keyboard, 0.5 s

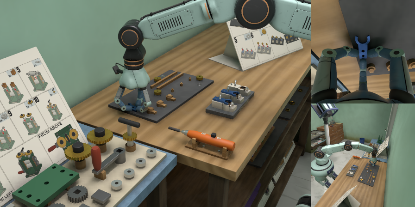R -76 572 1071, -1 100 0, 97 1 25, 19, tips 0 -19 133, 16 10 132, -13 7 131. Base. Camera 584, -1 46 89, 100 2 0

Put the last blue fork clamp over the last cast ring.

> d3 r11 w1 q1 x15 middle -1 1 1
